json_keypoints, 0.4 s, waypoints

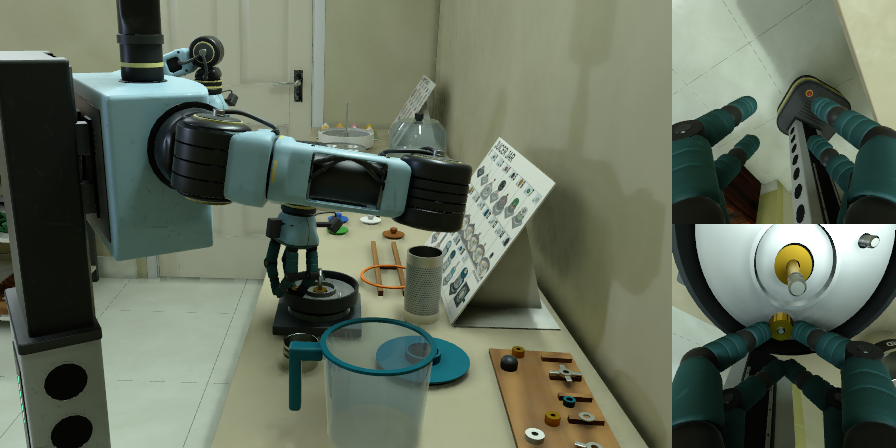R 259 -56 71, -15 -1 -99, 7 -100 0, 13, tips 18 -16 130, 19 13 130, -19 5 130, -19 -5 130. L 288 392 215, 0 0 -100, 47 -88 1, 42, tips 18 29 131, 19 -29 131, -19 -29 131, -19 29 131. Base. Camera -199 -992 521, 48 82 -31, 87 -50 2
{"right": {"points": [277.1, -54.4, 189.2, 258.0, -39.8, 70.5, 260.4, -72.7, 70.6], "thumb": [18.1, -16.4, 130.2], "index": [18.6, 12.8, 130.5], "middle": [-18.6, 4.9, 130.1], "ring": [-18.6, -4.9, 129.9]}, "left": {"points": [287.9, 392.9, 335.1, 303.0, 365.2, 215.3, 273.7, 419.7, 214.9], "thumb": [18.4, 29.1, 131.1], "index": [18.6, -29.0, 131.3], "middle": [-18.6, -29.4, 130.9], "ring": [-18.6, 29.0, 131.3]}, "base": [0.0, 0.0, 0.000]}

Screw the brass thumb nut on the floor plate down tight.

{"right": {"points": [277.9, -56.0, 189.2, 260.8, -44.2, 70.6, 259.2, -64.1, 70.5], "thumb": [18.9, 2.5, 121.6], "index": [18.6, -15.0, 114.3], "middle": [-18.6, -21.1, 112.9], "ring": [-18.6, 20.3, 112.5]}, "left": {"points": [288.3, 392.5, 335.1, 303.4, 364.5, 215.3, 273.8, 419.6, 215.0], "thumb": [18.4, 29.1, 131.2], "index": [18.6, -29.2, 131.5], "middle": [-18.6, -30.0, 131.3]}, "base": [0.2, -0.1, 0.000]}
